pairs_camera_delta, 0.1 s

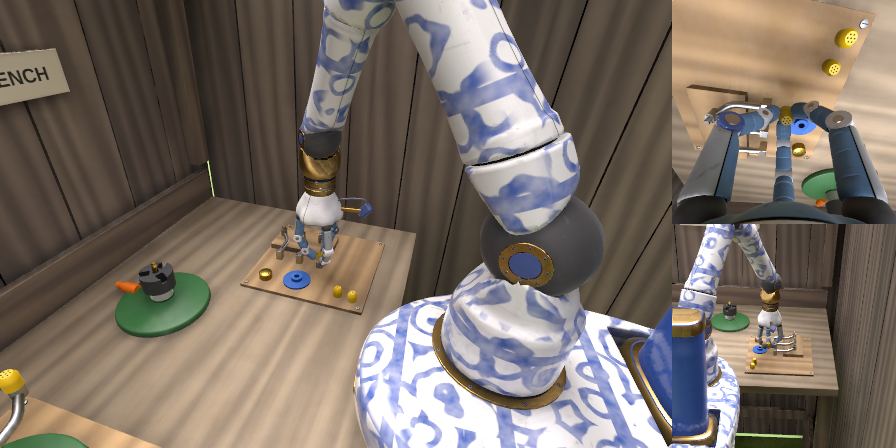R -35 64 749, -3 86 52, -62 39 -68, 13, tips 0 -13 146, 16 9 146, -10 5 146. Base. Camera 506, 3 -85 -52

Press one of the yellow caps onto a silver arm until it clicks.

position x=+1 y=-25 z=+22 rotation rx=-0.3 ry=+8.5 rz=+5.2 grip=-13 thumb thumb_x=+0 thumb_y=+7 thumb_z=-3 index index_x=-10 index_y=-6 index_z=-5 middle middle_x=+10 middle_y=-5 middle_z=-6 | base forward=+0 left=+0 turn_left=+0.0
